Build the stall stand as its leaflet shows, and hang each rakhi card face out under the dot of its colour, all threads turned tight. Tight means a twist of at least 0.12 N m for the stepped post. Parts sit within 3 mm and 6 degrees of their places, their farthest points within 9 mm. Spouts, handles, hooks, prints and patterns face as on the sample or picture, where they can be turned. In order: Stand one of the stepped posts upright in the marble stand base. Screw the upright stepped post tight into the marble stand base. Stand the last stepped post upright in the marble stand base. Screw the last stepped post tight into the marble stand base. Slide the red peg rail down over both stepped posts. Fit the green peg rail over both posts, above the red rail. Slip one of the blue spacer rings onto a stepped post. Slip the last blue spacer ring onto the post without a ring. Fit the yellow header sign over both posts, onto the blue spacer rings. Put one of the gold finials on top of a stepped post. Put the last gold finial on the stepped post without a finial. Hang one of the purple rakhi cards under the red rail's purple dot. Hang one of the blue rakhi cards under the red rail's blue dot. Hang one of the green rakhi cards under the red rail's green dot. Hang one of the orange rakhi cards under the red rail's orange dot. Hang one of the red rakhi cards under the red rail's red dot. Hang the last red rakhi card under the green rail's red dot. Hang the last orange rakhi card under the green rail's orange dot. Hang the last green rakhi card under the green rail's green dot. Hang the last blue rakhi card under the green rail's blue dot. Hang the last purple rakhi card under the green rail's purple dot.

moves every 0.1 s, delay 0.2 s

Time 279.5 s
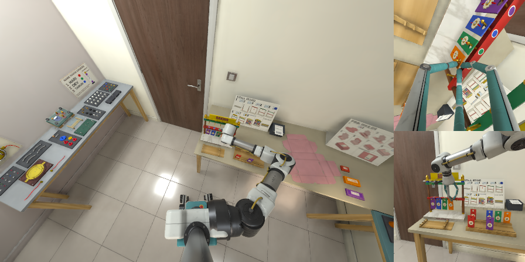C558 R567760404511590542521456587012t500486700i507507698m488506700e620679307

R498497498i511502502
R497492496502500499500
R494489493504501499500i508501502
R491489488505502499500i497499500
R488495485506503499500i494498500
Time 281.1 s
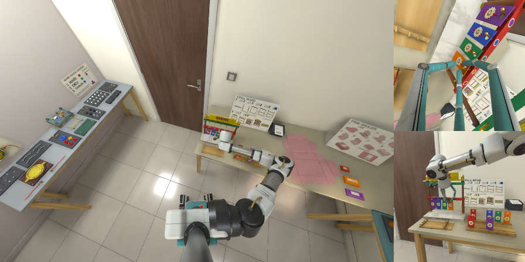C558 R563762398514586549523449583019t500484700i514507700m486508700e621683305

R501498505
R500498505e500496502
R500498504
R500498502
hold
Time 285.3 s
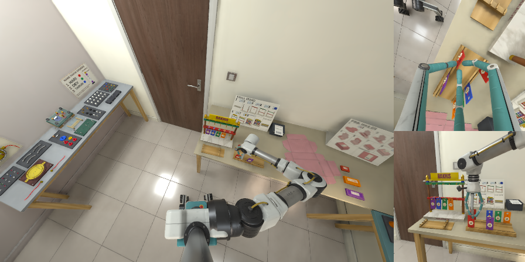C558 R598773357502600503532496595015t500487700i512507700m488507700e639670279

Rt500506500i495497500m505497500
Rt500503499i497498499m502499499
Rt500506497i493495496m507495496
Rt500509495i489493494m510493494
Ri491493495m509493496
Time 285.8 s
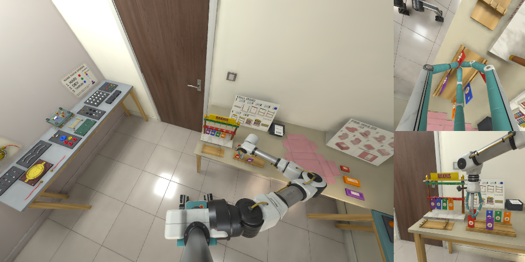C558 R598773357502600503532496595005t500492701i508505701m493505700e639670279

Rt500510497
Rt500509497i493493497m507493497
hold
hold
R498489499
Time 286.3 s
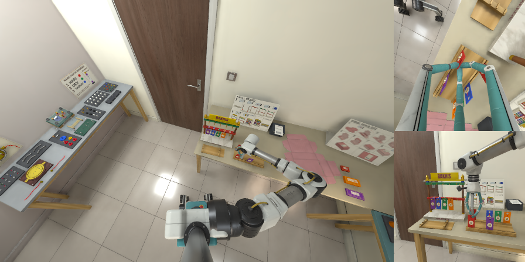C558 R598773357502600503532496595001t500493699i505504699m495504699e639670279

R497480500501499500500
R490470507504499499500e502490499
R482468517507498497500i494492497m506492497
R471471531511498496500
R463477543513497496500
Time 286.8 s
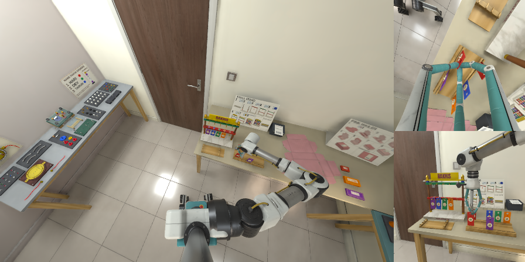C558 R596767359502600506531494595001t500493699i505504699m495504699e639669279

R459484551515496496500
R460489554516496496500
R466494553515497496500
R474496549514497496500e481511528
R483498539510498497500
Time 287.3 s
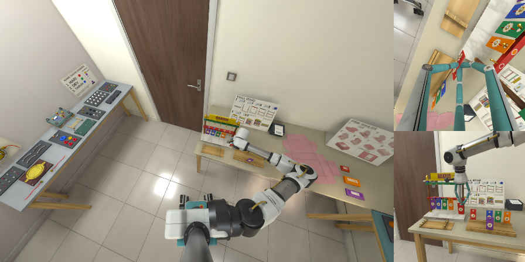C558 R582760379507597525526474593001t500492699i505504699m495504699e634671289

R491498529507498498500
R497498516
hold
R500498501502500500500i495492497m505492497
hold
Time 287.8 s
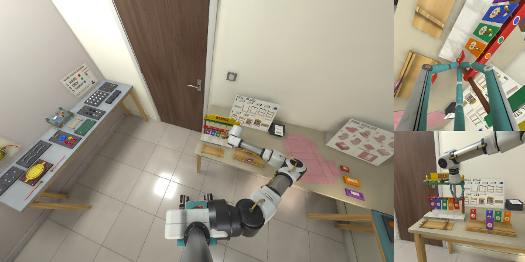C558 R577759393509593535523463590001t500492699i505504699m495504699e628675298

R499499499
hold
R500499501
R501500505501501501500
R502500509
R503500511502501501500
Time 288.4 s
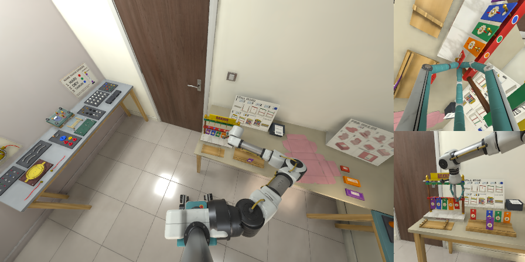C558 R577759394509593537523462590001t500492699i506503699m495503699e628675298

R503500510503500500500
R502500508504500500500
R501500506504500499500
R501500505504500499500
R500500504504500499500
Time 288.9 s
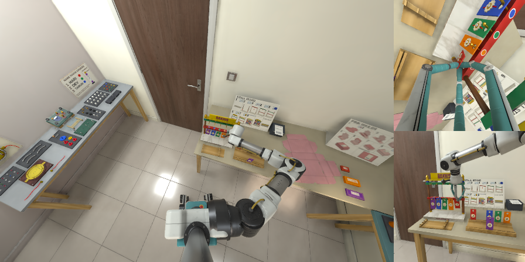C558 R579760398509592539524460588001t500492699i506503699m495503699e628676298

R500500503504500499500
hold
hold
hold
hold
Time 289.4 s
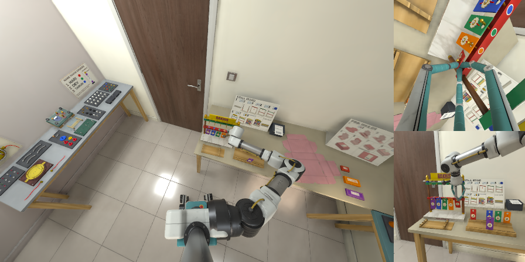C558 R579760400510589544524455586001t500492699i505503699m495503699e628677298

Rt500505498i498496499m502496499
Rt500501500i500500501m501500500
Rt500499500i501501500m499501500
Rt500499500i502501500m498501500
Rt500498500i503501500
Rt500497500i503501500m497501500
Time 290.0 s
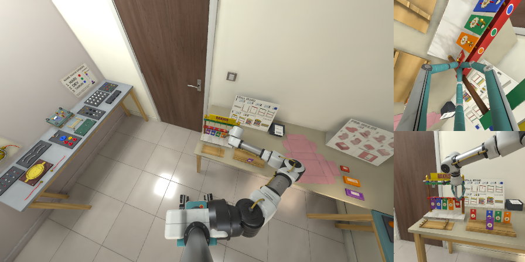C558 R579760401510589544523455586003t500491700i506504700m494504699e628677298

Rt500494499i508503500m495502500
Ri509504500m495503500
Rt500498500i510504501
Ri509503502
R498496499501500500500i509503502
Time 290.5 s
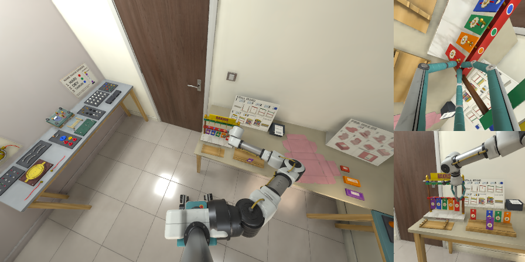C558 R579760401510589544524455586014t500485699i509506698m489507699e628677298

R497491497502500499500
R494489493503500499500i506501502
R491489488504501498500i497499500
R487494485504502498500i495498500
R486502486503502497500
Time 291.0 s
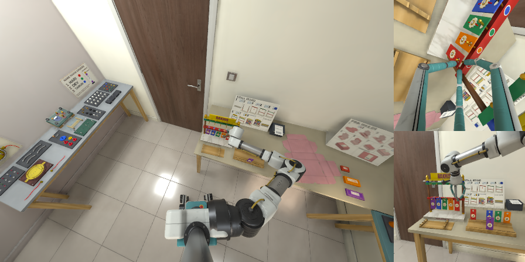C558 R579758400510588546523453585022t500485700i519510700m487508699e628677297

R488509489
R492513493
R496511496
R498507498
hold
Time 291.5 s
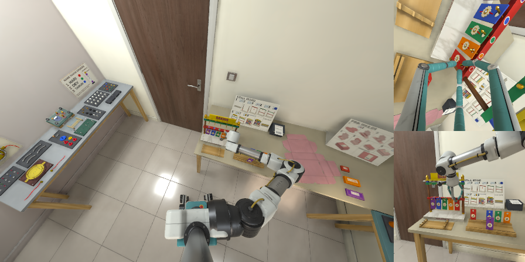C558 R575760395514586549524449583018t500485700i514508700m487508699e628680297

hold
hold
hold
R500498502
R500498504
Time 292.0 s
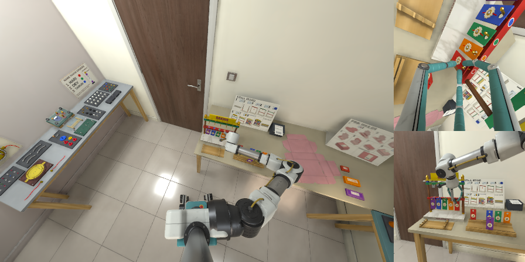C558 R575762395514586549524449583018t500485700i514508700m487508699e628680297

R501498506
R501498506e499497503
Re500496502
R500498502
hold
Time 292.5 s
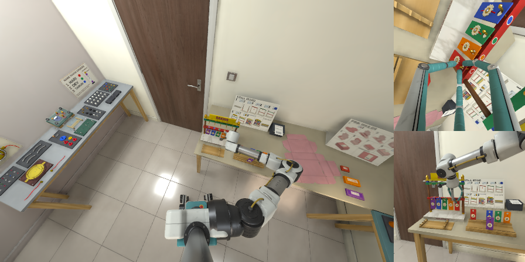C558 R575761397514586549523449583018t500485700i514508700m487508699e627680298

hold
hold
hold
hold
hold
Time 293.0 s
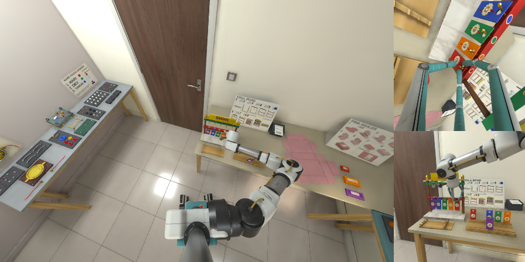C558 R575761398514586549524449583018t500485700i514508700m487508699e627679298

hold
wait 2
R497499491t500498500i501501500m498501500
R495499483
R494499474499500500500
R496498470497500501500
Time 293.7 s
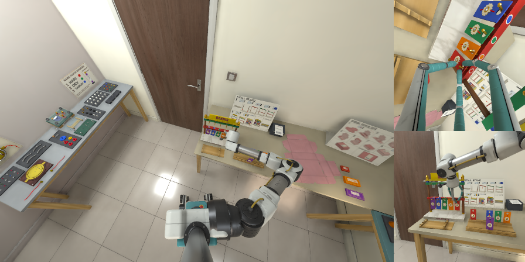C558 R575761398514586549524449583019t500485700i514508700m487508699e627679298

R508497472493501502500
R522496476488502503500
R537496481484502505500
R548496486481503506500
R554498490479503507500
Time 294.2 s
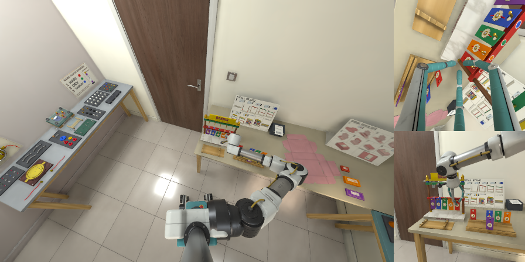C558 R577761387513589543525455586022t500483700i515509700m485509699e631677293

R554500493479503507500e505484497
R549503495481502506500e500488505
R541507497483502505500
R529510498487502504500
R518511499491501503500
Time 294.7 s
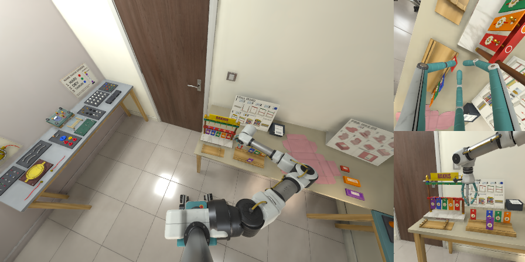C558 R597762381505599516531483593022t500483700i515509700m485509699e635670289

R509508499
hold
hold
hold
R498503499
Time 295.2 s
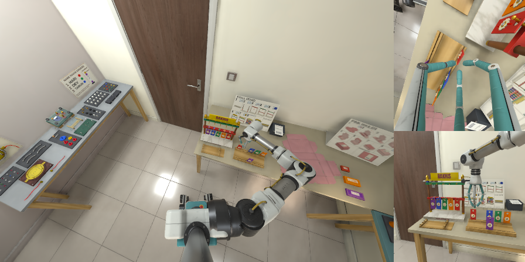C558 R606766380501600503533496594022t500483700i515509700m485509699e633670292

R499508499500499499500
R499513500
R499514500
R499513500
R499511499
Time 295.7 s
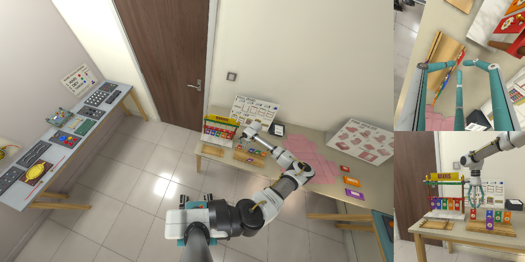C558 R606769380501600503532496595022t500483700i515509700m485509699e632671293

R500507499
hold
hold
Rt500503500i497498500m501499500
Rt500505500i495497500m503498500
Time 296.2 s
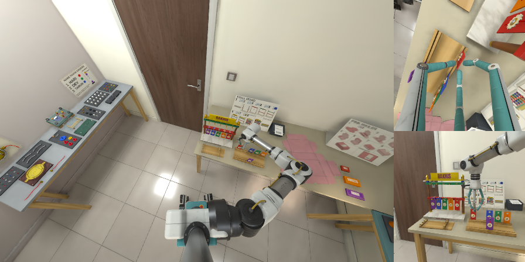C558 R606773380502600503532496595022t500483700i515509700m485509699e631673294

Rt500505500
Rt500505500i495497500m503498500
Rt500505500i495497500m503498500
Rt500505500i495497500m503498500
Rt500505500i495497500m503498501
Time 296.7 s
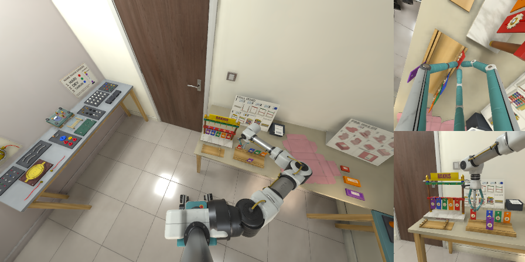C558 R606774380502600503532496595010t500489700i509505700m489507699e631673294

Rt500500499i495496499m503498500
Rt500499499i499498499m504498500
Rt500506498i494496497m504497498
Rt500512497i490494495m508495496
Ri489493495m508495496
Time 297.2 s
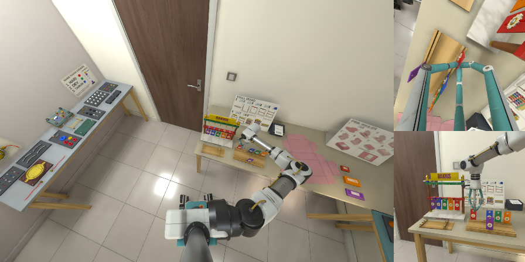C558 R606773380502600503532496595004t500490699i505504700m493504700e631673294

Ri490492495m508494496
Ri490491495
hold
hold
R498490498
R496480499501499500500
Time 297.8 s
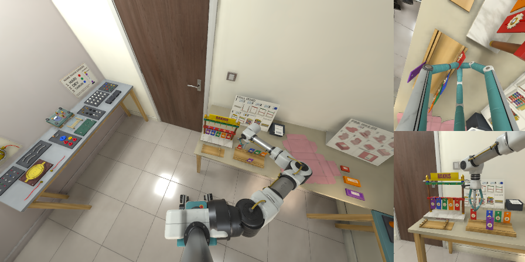C558 R606774380502600503532496595001t500493700i504504699m494505699e631673294

R487469500502499499500
R476464502503499499500
R461461505505499498500
R449461508506499498500e494492512
R440463510507498498500e490493518
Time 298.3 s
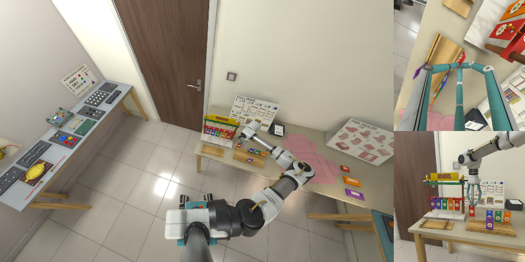C558 R601764381502600506531494595001t500493700i504504699m494504699e632671293

R437464512507498498500i491492496
R435467512507498498500
R435468513508499498500
R435470514508498498500
R435471515508498498500
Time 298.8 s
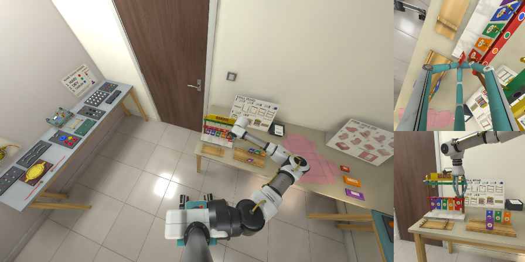C558 R577750387505599516528483594001t500493700i504504699m494504699e628669300

R435472516508498498500e470498533
R434472517508498498500e467496534
R435473519508498498500e463495535
R437474520508499498500e460496534
R443476522507499498500
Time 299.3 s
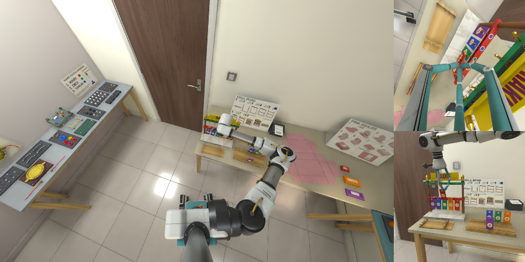C558 R551738394508596527525472593001t500493700i504504699m494504699e616669314

R451480523506499499500
R466485522505499499500
R479490519
R491494512
R496497506
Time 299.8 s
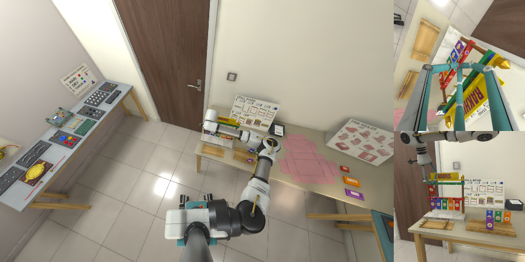C558 R532730404509593535523464590001t500493700i504504699m494504699e601667326

hold
hold
hold
R500499502500498501500
R502499505499497502500
R503499508499497502500
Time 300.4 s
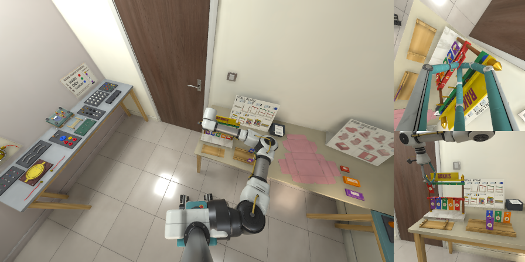C558 R530729407509593536523463590001t500493700i504504699m494504699e598667328

R503500510500498502500
R502500510502499501500
R501500510503499500500
R501500507504500499500
R500500505504500498500t500510496i492491496
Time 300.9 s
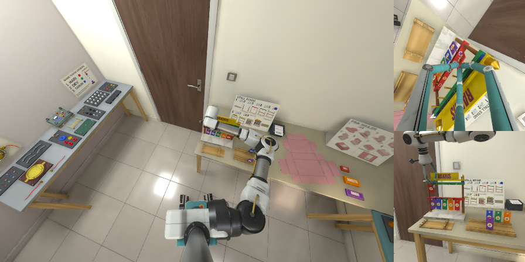C558 R531730410506593536521464591001t500493700i504504699m494504699e599667327

R500500503504500498500
R500500502504500499500
R500500501
hold
hold
